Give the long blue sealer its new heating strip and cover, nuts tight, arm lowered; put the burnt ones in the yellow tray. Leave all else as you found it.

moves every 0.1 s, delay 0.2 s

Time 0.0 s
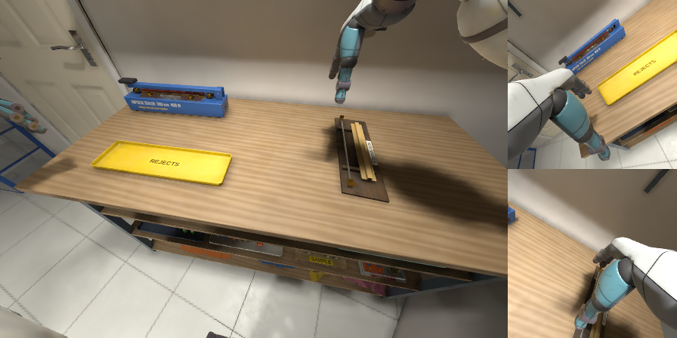C548 R552541361500600500524500597119t521486652i530630654m506630655e638526276 L359561323500600500476500403119t521513652i530370654m506370654e331573210 E514548

hold
E500490
E500466
E499437
E499419
E499423
E499447
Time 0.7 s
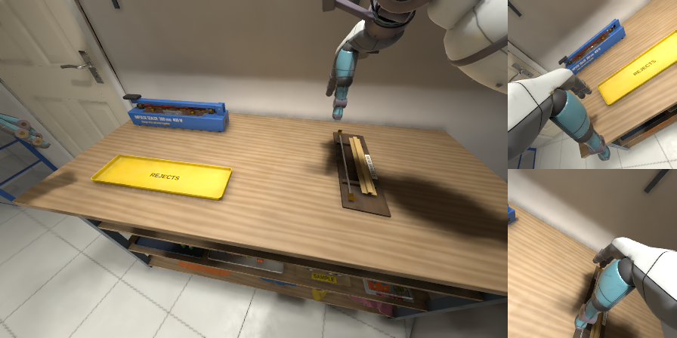C539 R552544359500600500524500597119t521486652i530630654m506630655e638529275 L358564321500600500476500403119t521513652i530370654m506370654e331576208 E514539

hold
hold
hold
hold
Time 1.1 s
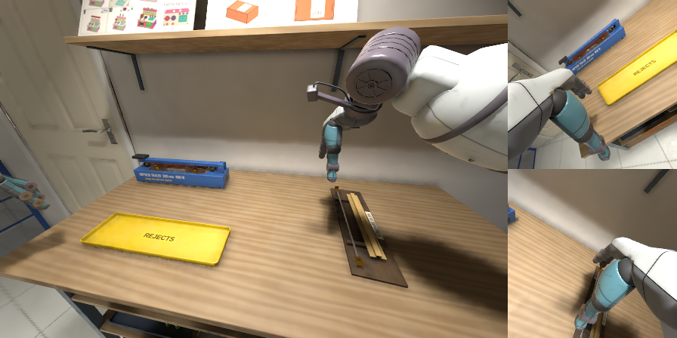C526 R551549357500600500523500597119t521486652i530630654m506630655e638534274 L358569319500600500477500403119t521513652i530370654m506370654e331581205 E514526

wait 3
B500501500
B500503499
B499505498
B499507498
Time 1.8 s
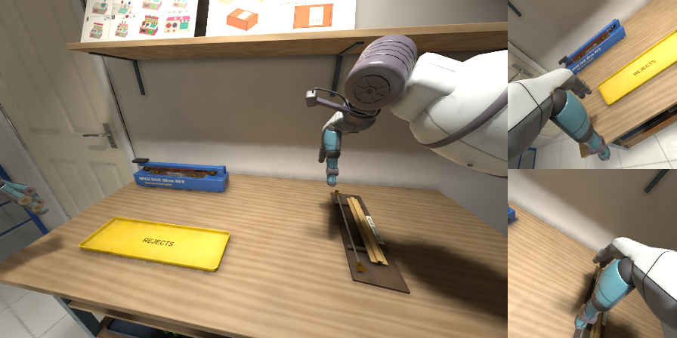C525 R551549357500600500523500597119t521486652i530630654m506630655e637534274 L358569318500600500477500403119t521513652i530370654m506370654e331581205 E514526

B498509498
B498511497
B498512496
B498514496
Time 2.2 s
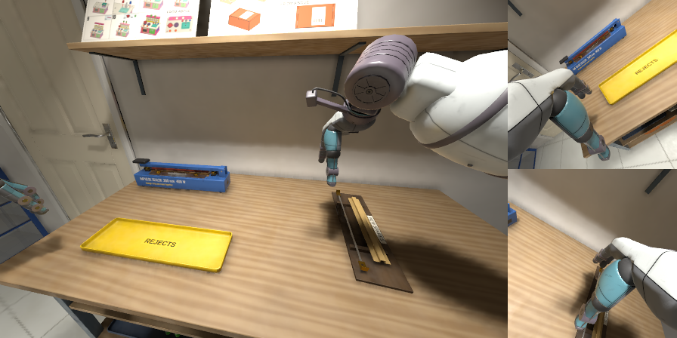C525 R551549357500600500523500597119t521486652i530630654m506630655e638534274 L358569318500600500477500403119t521513652i530370654m506370654e331581205 E514526

B498516496
B497518495
B497520494
B496522494
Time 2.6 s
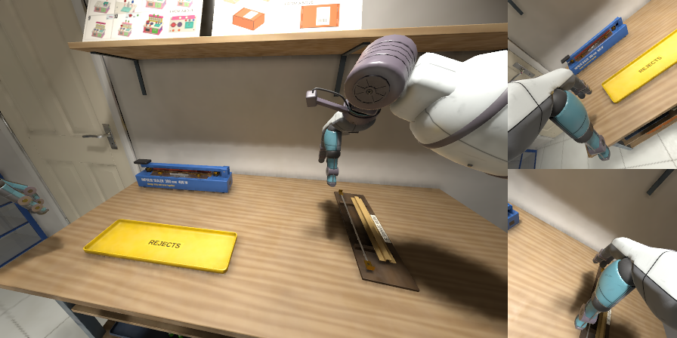C525 R551549357500600500523500597119t521486652i530630654m506630655e638534274 L358569318500600500477500403119t521513652i530370654m506370654e331581205 E514526

B496524493
B496525493
B496527492
B496528492
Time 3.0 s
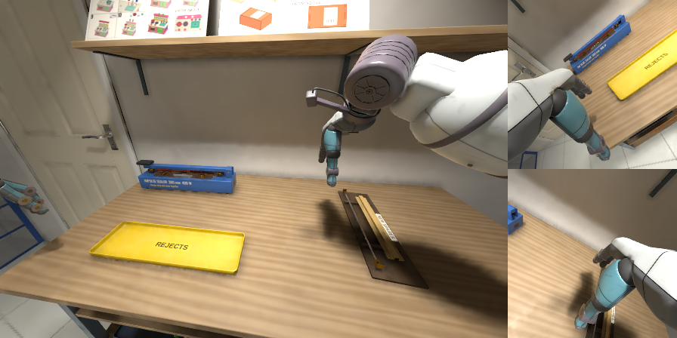C525 R551549357500600500523500597119t521486652i530630654m506630655e638534274 L358569318500600500477500403119t521513652i530370654m506370654e331581205 E514526

B496530492
B495531492
B495532491
B495534490
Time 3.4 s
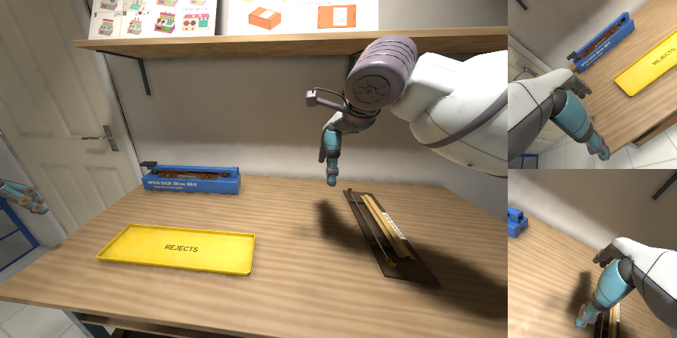C525 R551549357500600500523500597119t521486652i530630654m506630655e638534274 L358569318500600500477500403119t521513652i530370654m506370654e331581205 E514526

B495535490
B494536490
B494537489
B494538489
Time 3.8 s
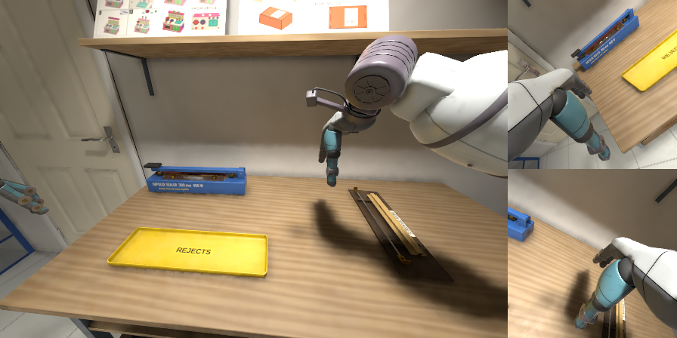C525 R551549357500600500523500597119t521486652i530630654m506630655e638534274 L358569318500600500477500403119t521513652i530370654m506370654e331581205 E514526

B494538489
B494539489
B494540489
B494541488
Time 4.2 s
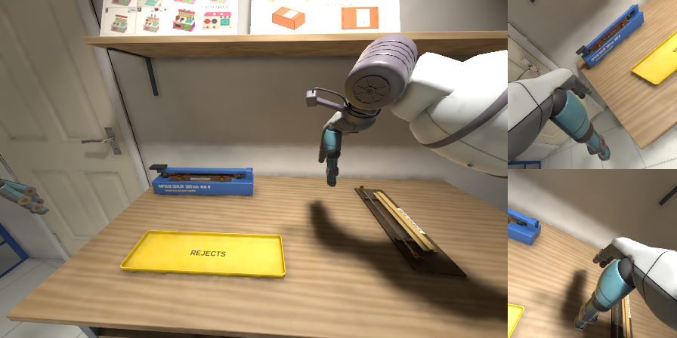C525 R551549357500600500523500597119t521486652i530630654m506630655e638534274 L358569318500600500477500403119t521513652i530370654m506370654e331581205 E514526

B494541488
B494541488
B494542489
B494542488
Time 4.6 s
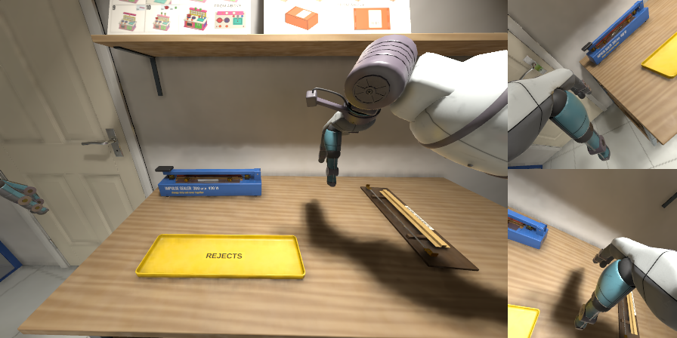C525 R551549357500600500523500597119t521486652i530630654m506630655e638534274 L358569318500600500477500403119t521513652i530370654m506370654e331581205 E514526

B494542488
B493542488
B493542488
B494541488
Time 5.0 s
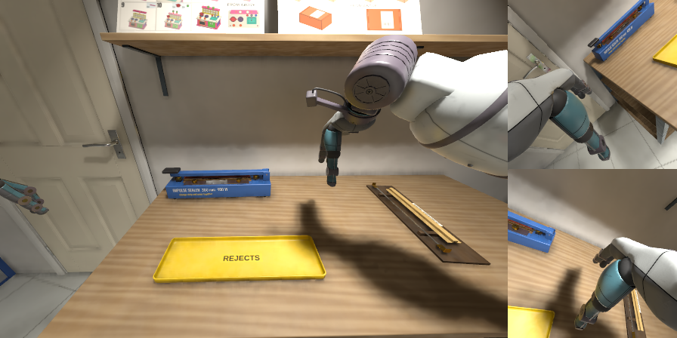C525 R551549357500600500523500597119t521486652i530630654m506630655e638534274 L358569318500600500477500403119t521513652i530370654m506370654e331581205 E514526

B494541489
B494541489
B494541488
B494540488
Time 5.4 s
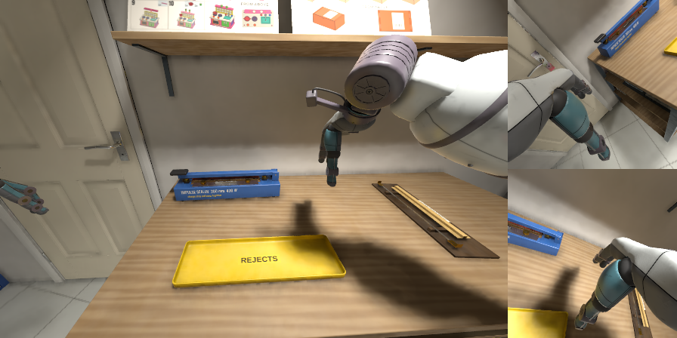C525 R551549357500600500523500597119t521486652i530630654m506630655e638534274 L358569318500600500477500403119t521513652i530370654m506370654e331581205 E514526

B494539489
B494538490
B494537490
B495537489
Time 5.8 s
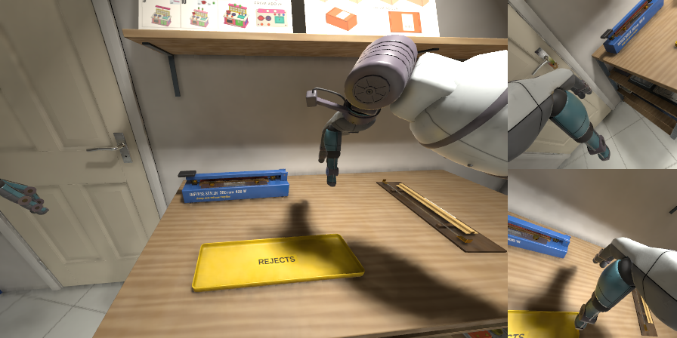C525 R551549357500600500523500597119t521486652i530630654m506630655e638534274 L358569318500600500477500403119t521513652i530370654m506370654e331581205 E514526

B495536489
B495534490
B495533491
B495532491
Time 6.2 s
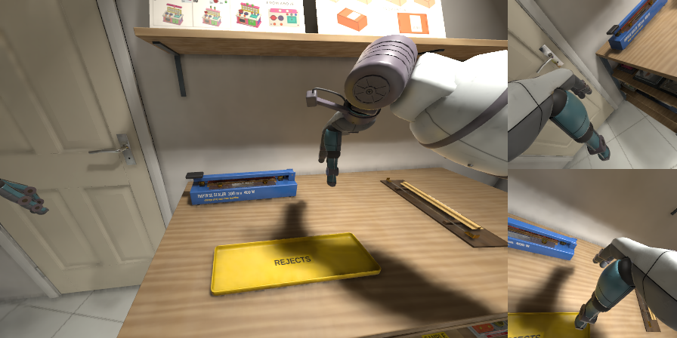C525 R551549357500600500523500597119t521486652i530630654m506630655e638534274 L358569318500600500477500403119t521513652i530370654m506370654e332581205 E514526

B495531491
B495529492
B496527492
B496526493
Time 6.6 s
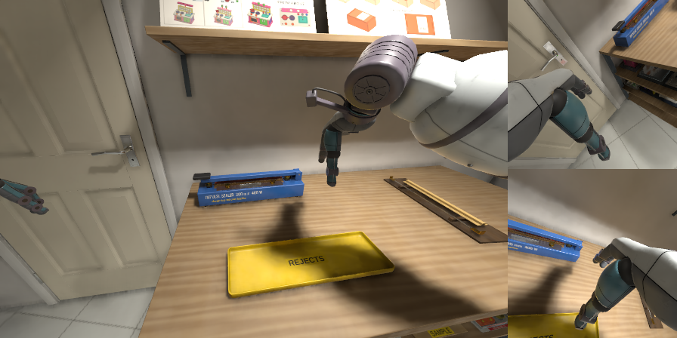C525 R551549357500600500523500597119t521486652i530630654m506630655e638534274 L358569318500600500477500403119t521513652i530370654m506370654e332581205 E514526

B496525493
B496523494
B497521494
B497519494
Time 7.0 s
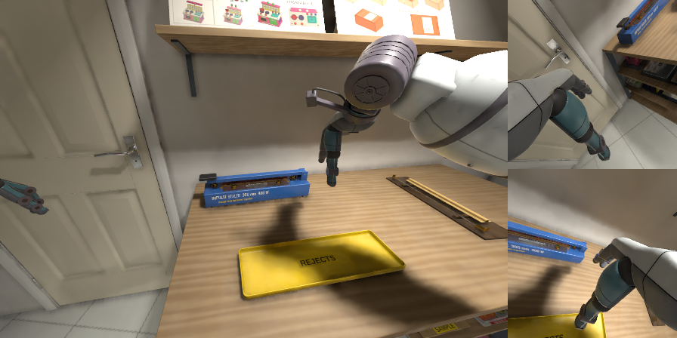C525 R551549357500600500523500597119t521486652i530630654m506630655e638534274 L358569318500600500477500403119t521513652i530370654m506370654e331581205 E514526

B497518495
B497516496
B498514496
B498512496
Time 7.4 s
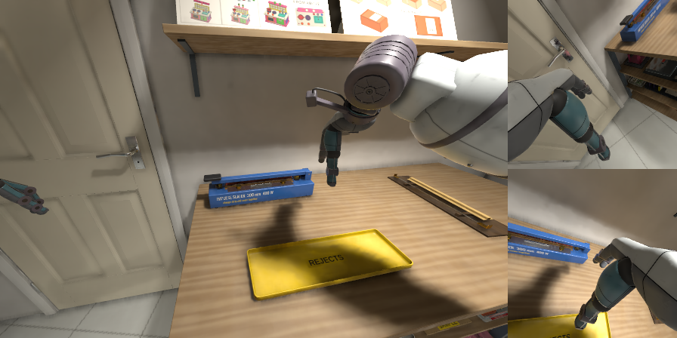C525 R551549357500600500523500597119t521486652i530630654m506630655e638534274 L358569318500600500477500403119t521513652i530370654m506370654e331581205 E514526

B499510497
B499508498
B499506498
B499504499
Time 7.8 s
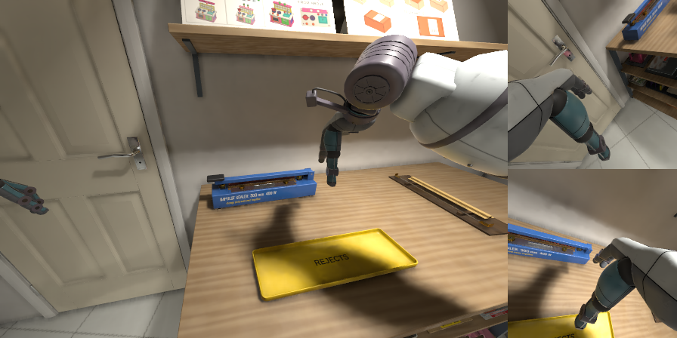C525 R551549357500600500523500597119t521486652i530630654m506630655e638534274 L358569318500600500477500403119t521513652i530370654m506370654e331581205 E514526

hold
hold
hold
hold
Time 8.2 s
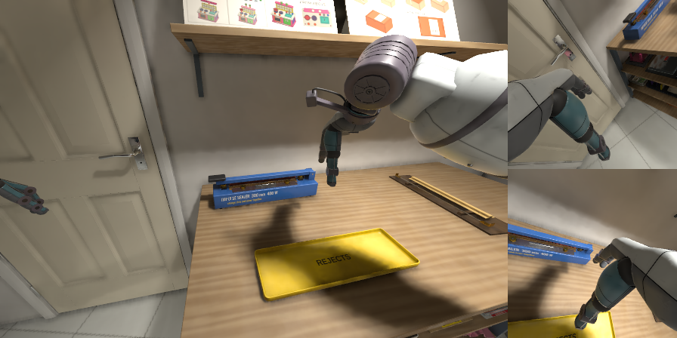C525 R551549357500600500523500597119t521486652i530630654m506630655e638534274 L358569318500600500477500403119t521513652i530370654m506370654e331581205 E514526

Li498500500m500510500
Li496500500m500537493
Li493500499m501564468
Li494500499m502559450
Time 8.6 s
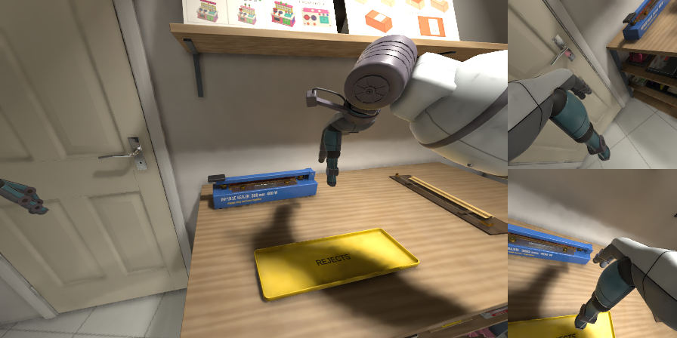C525 R551549357500600500523500597119t521486652i530630654m506630655e638534274 L358569318500600500477500403115t521514652i528371654m506386654e331581205 E514526

Lm503534450
hold
hold
Lm500500496
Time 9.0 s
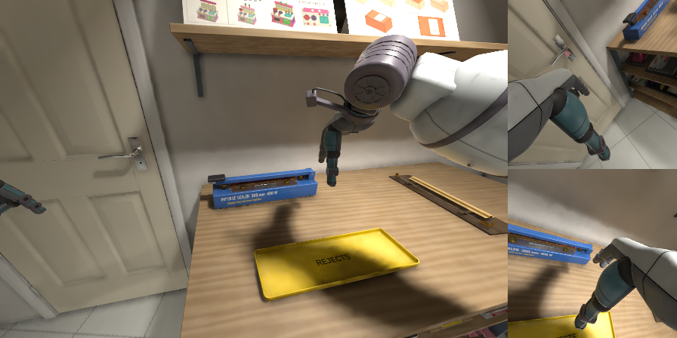C525 R551549357500600500523500597119t521486652i530630654m506630655e638534274 L358569318500600500477500403085t521514652i522371653m508445597e331581205 E514526

Lm500500498
hold
Ri498500500m500490500
Ri496500500m500463493
Ri493500499m501436468
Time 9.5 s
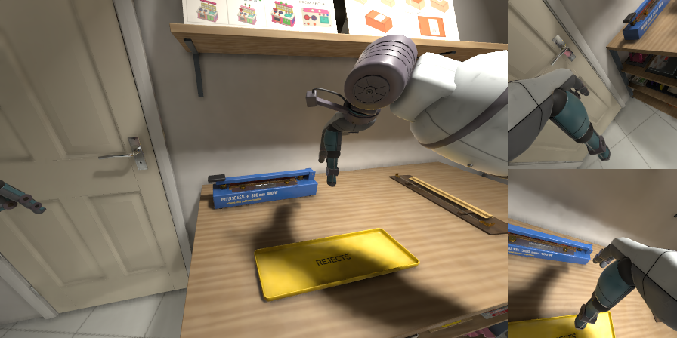C525 R551549357500600500523500597119t521486652i529630654m506628655e638534274 L358569318500600500477500403085t521514652i522371653m508446593e331581205 E514526

Ri494500499m502440450
Rm503466450
hold
Rm501498489
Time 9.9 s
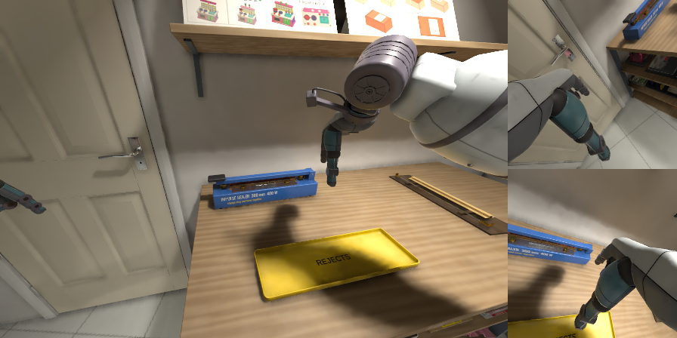C525 R551549357500600500523500597086t521486652i522629653m508556605e638534274 L358569318500600500477500403085t521514652i522371653m508446593e331581205 E514526

Rm500500496
Rm500500498
hold
L502500502
L507501507500502499500
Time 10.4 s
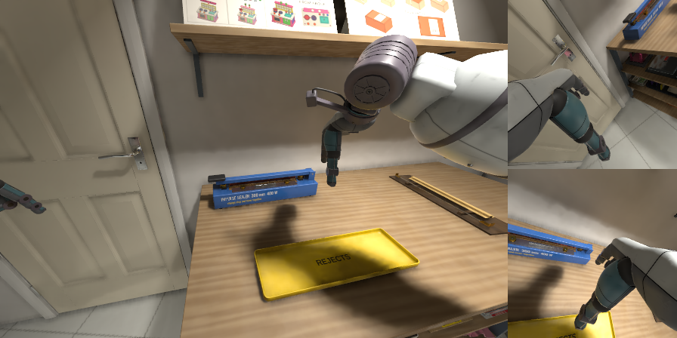C525 R551549357500600500523500597086t521486652i522629653m508554593e638534274 L358569318500600500477500403085t521514652i522371653m508446593e331581205 E514526

L514501515500504499500e498500517
L521501522500505499500e497499525
L528501528500507499500e496496531
L533501531501508499500e497495535
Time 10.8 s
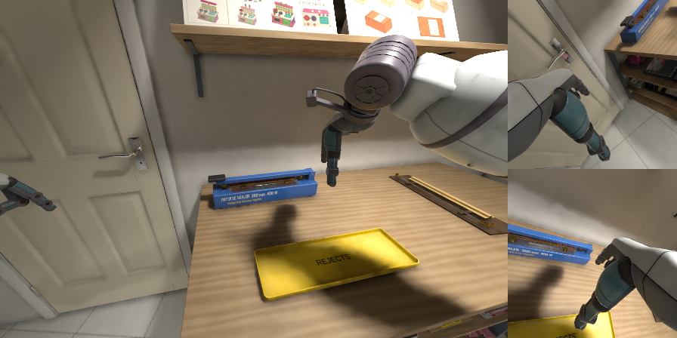C525 R551549358500600500523500597086t521486652i522629653m508554593e638534274 L364569324501600500472500404085t521514652i522371653m508446593e330580212 E514526

L536499532501508499500e497491537
L536498531500508500500e497488538
L535497529500508500500e498486536
L532497525501507500500e500485533
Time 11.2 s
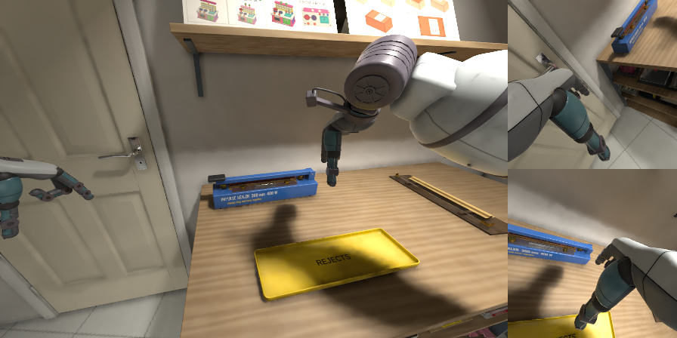C525 R551549357500600500523500597086t521486652i522629653m508554593e638534274 L378569337501600499461500408085t521514652i522371653m508446593e329576228 E514526

L528497520501505501500e500486526
L522498515500504501500e500488521
L515497511500503501500e499490513
L508499506501502500500e500494507
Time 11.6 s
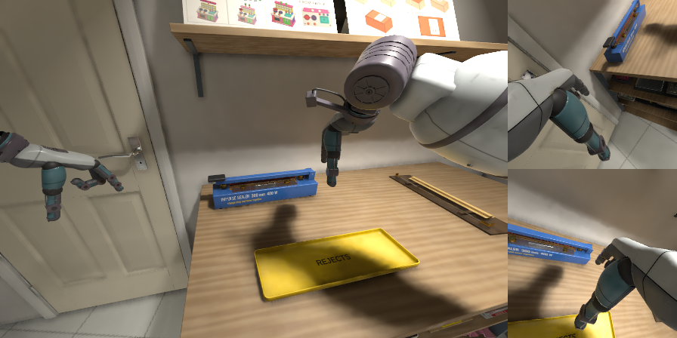C525 R551549358500600500523500597086t521486652i522629653m508554593e638534274 L390568347499600499454499411085t521514652i522371653m508446593e328569240 E514526

L503499502e500500501
Le501502501
L500500500
hold
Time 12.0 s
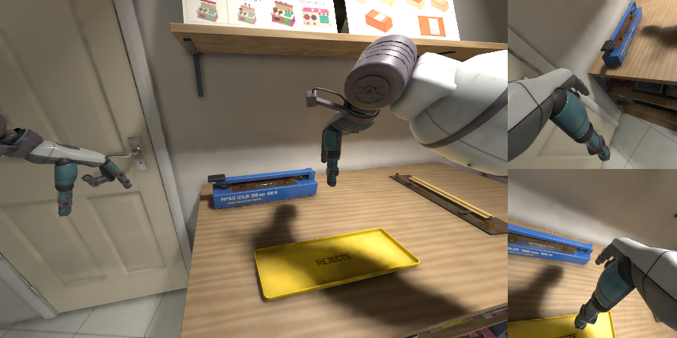C525 R551549357500600500523500597086t521486652i522629653m508554593e638534274 L392567348499600500452499412085t521514652i522371653m508446593e328568242 E514526

hold
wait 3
R498501502501500500500
R495504506503500499500
R491508510504500498500 L500500500
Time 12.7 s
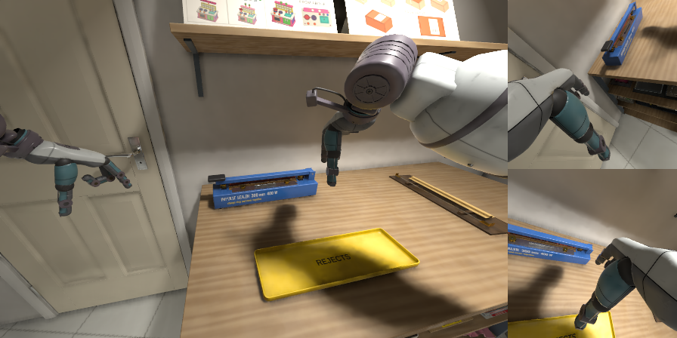C525 R551549358500600500523500597086t521486652i522629653m508554593e638534274 L392568348499600500452500412085t521514652i522371653m508446593e329568241 E514526

R487510514506500497500
R483512517509500496500
R478514519511500496500
R473515520513499496500
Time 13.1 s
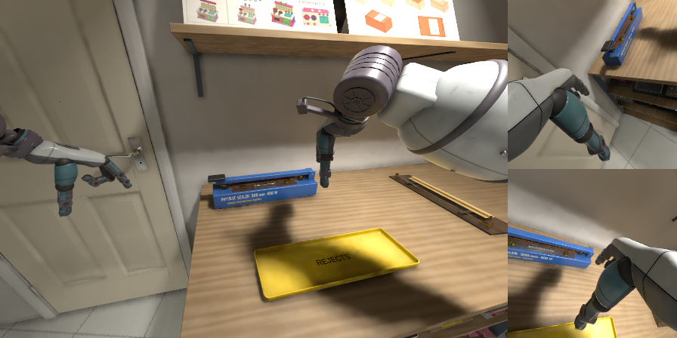C525 R547552363503600508523492597086t521486652i522629653m508554593e634536278 L392568348499600500452499412085t521514652i522371653m508446593e328568241 E514526

R468515521514498496500
R463515520516496497500
R458514517517495497500
R454512514518494497500
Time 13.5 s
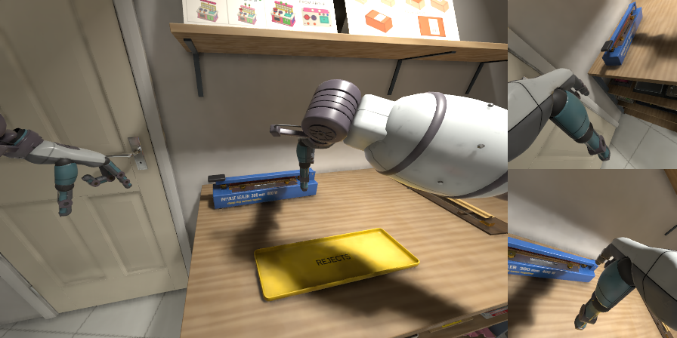C525 R535558372509596526521473594086t521486652i522629653m508554593e626541286 L392567348499600500452499412085t521514652i522371653m508446593e328568241 E514526

R449510510519493498500
R445509505519491499500e476519517
R443507500519490500500e476518516
R443504495519489501500e475517515
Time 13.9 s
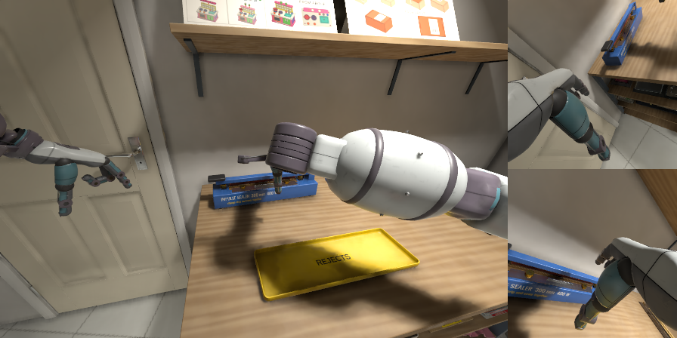C525 R515562379508586551511449585085t521486652i522629653m508554593e616549294 L392568348499600500452499412085t521514652i522371653m508446593e328568241 E514526

R444503490518489502500e476519513
R446501486516488502500e477519511
R450500482514488502500e480517509
R455500481513489503500e481515508
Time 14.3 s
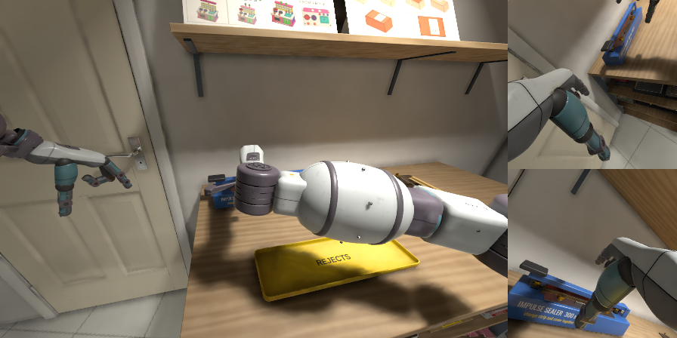C525 R491563377498570572500428570085t521486652i522629653m508554593e605556300 L392568348499600500452499412085t521514652i522371653m508446593e329568241 E514526

R461499481512491503500e483513507
R467499482509492502500e485511506
R474500485507493502500e488508504
R482499490505495502500e493506502
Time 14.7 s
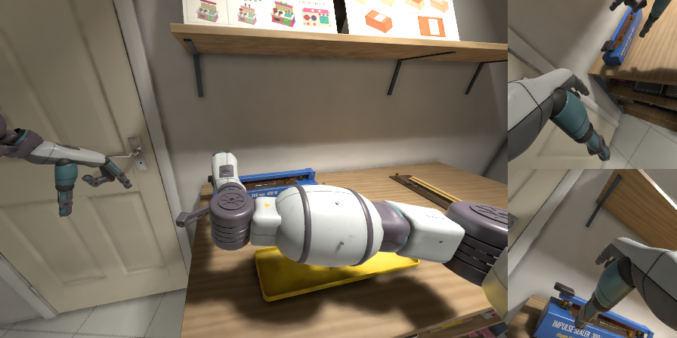C525 R472562369485555582493417555085t521486652i522629653m508554593e597562303 L392568348499600500452499412085t521514652i522371653m508446593e329568241 E514526

R491499494503497501500
R497500498
hold
hold
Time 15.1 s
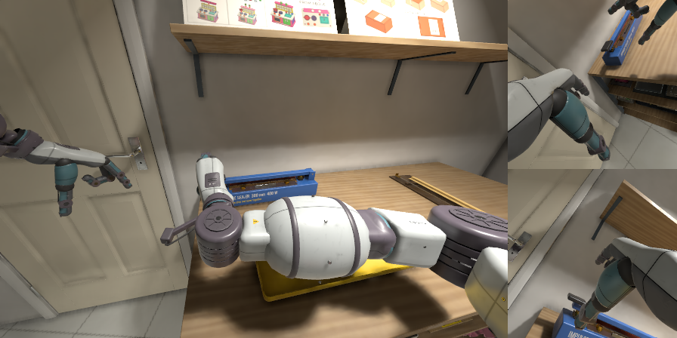C525 R465562365479550584492413549085t521486652i522629653m508554593e595563304 L392568348499600500452499412085t521514652i522371653m508446593e329568241 E514526

R500500500
hold
Rt500501500i499493502 Lt500499500i499507502
R500500499t500504501i499488502 L504500503500501500500t500496501i499512502
R501500497t500507501i500486501 L509499508499502500500t500493501i500514501
R502500495t500509501i500488500 L516499514499504500500t500491501i500512500
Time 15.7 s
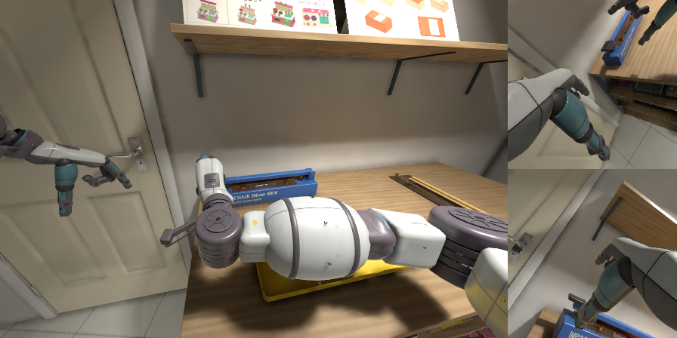C525 R465562365479550584492413549083t522487652i521625654m508554593e595564304 L392568348500600500452500412082t521513652i521375654m508446593e328567242 E514526

R502501493t500510500i500490500 L522499519500505500500t500490500i500510500
R502502491t500511500i500490500 L529499525500506500500t500489500i500510500
R502504490t500511500i500490500 L534498529500507500500t500489500i500510500
R502508494t500511500i500490500e502502499 L537498532501508500500t500489500i500510500
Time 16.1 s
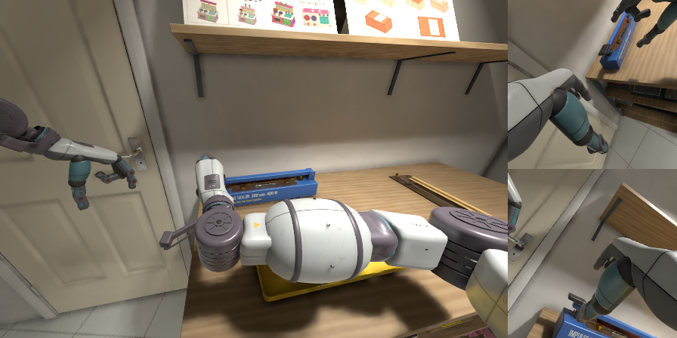C525 R466562363479550584492413549063t522499653i521609654m508554593e596565303 L400567355499600499446498416062t522501653i521391654m508446593e328555249 E514526

R501511499t500511500i500489500 L538499533501508500500t500489500i500510500
R500511503t500511500i501489500 L537499533501508499500t500489500i501511500
R499512505t500511500i501490500 L537498532501508499500t500489500i500505500
R499512506t499510500i500496500 L538498532501508499500t499489500i500504500
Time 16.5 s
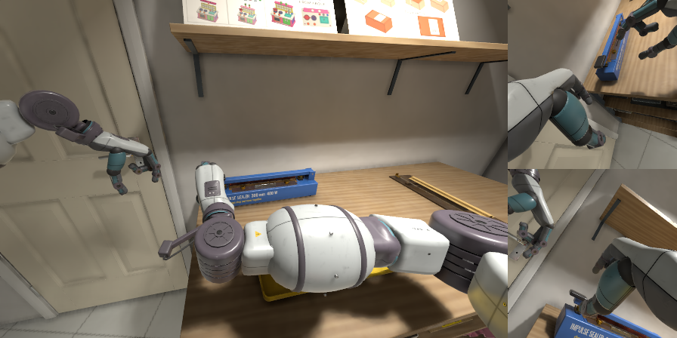C525 R466565361479550584492413549042t522513653i521595654m508554593e596566303 L415567368498600498437497422042t522488653i521404654m508446593e332531263 E514526

R498512506t500510500i500497500e499504499 L538498532500508500500t500490500i500504500e527460538
R499511505t500501500i500497500 L536499531500508500500t500495499i501509499m500500499e528468537
R499510505t501512498i502483497m500500498 L534500529501508499500t500502500i500500501m500500501
R499509504t500501500i500499500m501500500 L528499524501506499500t500501500i500499500m500500501
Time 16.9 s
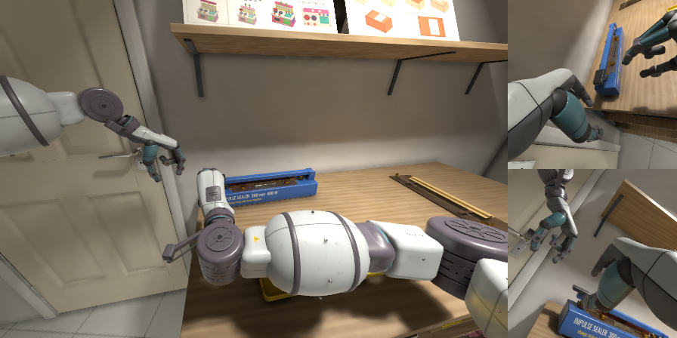C525 R465570363479550584492413549026t521525653i522589655m508554593e595569302 L430566382498600498428497430026t521475653i522411654m508446593e344513280 E514526

R499506504t500503501m500500501 L522498519501505499500t500495500i500505500m500499500
R499504502t500499501 L515499513501504499500t502479496i503521495m500500497
R499503501 L510500508t500499500i500499500m500499500
L505499504t500503501i499493501m500500501
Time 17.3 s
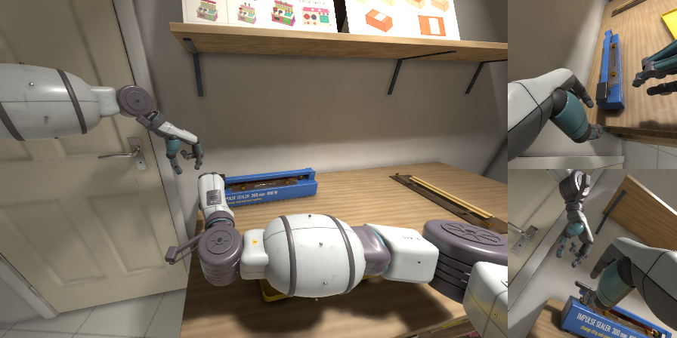C525 R465573365479550584492413549021t521528653i523586654m509554593e595571302 L441565391498600498422497437021t521472653i523415654m508445592e352506289 E514526

Lt499509502i498488502
hold
L500500500
hold
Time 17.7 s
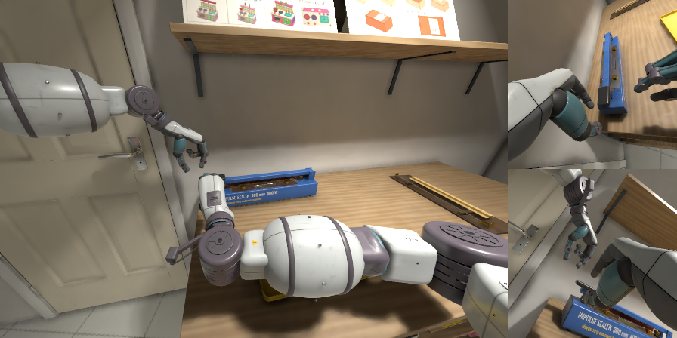C525 R465574365479550584492413549021t522529653i522587654m508554593e595571302 L443565393499600499422498438022t521471653i522413655m509445593e353506290 E514526

Le499506502
Le497513503
Le496519504
Le496518503
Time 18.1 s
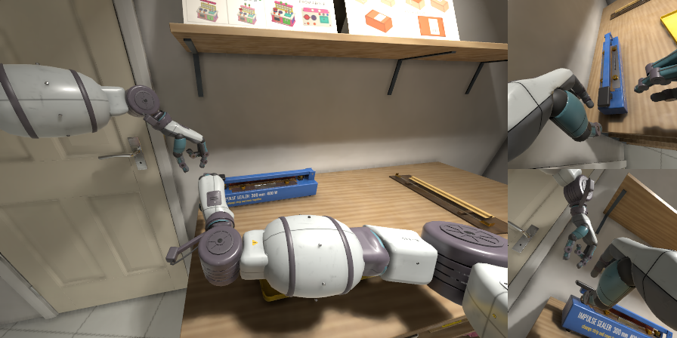C525 R465574365479550584492413549021t522529653i522587654m508554593e595571302 L443565393499600499422498438023t521472653i522412655m509445593e353509291 E514526

Le497519504
L500500500500501500500e498517504
Le498515503
Le498516503
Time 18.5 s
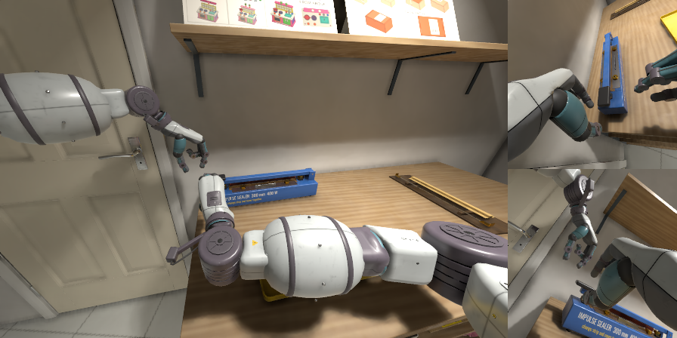C525 R465574365479550584492413549021t522529653i522587654m508554593e595571302 L443565393498600499421498438023t521472653i522412655m509445593e351516292 E514526

Le499516504
Le498516502
Le499516503
Le500516504
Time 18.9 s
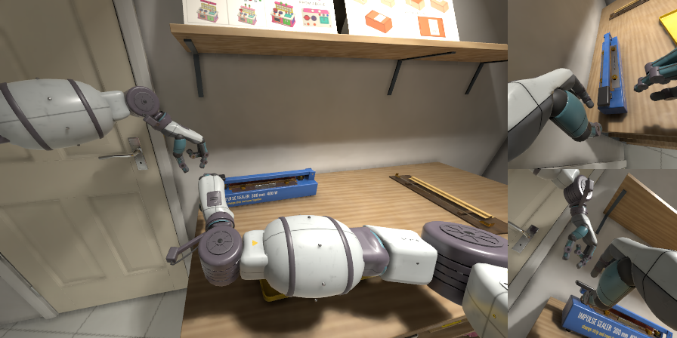C525 R465574365479550584492413549021t522529653i522587654m508554593e595571302 L443565393499600499421498438023t521472653i522412655m509445593e351523294 E514526

Le499514502
Le500510502
hold
hold
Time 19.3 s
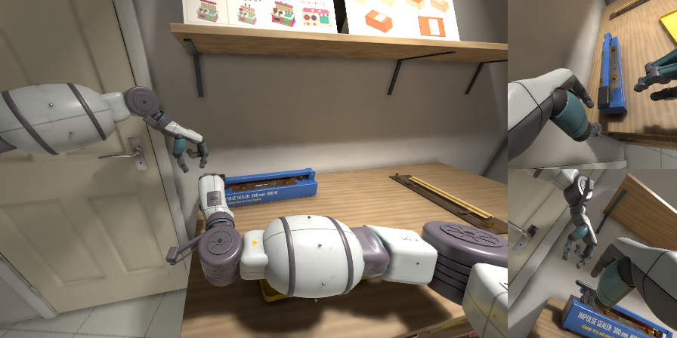C525 R465574365479550584492413549021t522529653i522587654m508554593e595571302 L443565393499600499421498438023t521472653i522412655m509445593e350529295 E514526

hold
hold
Re500493501
Re500482504
Re500473506
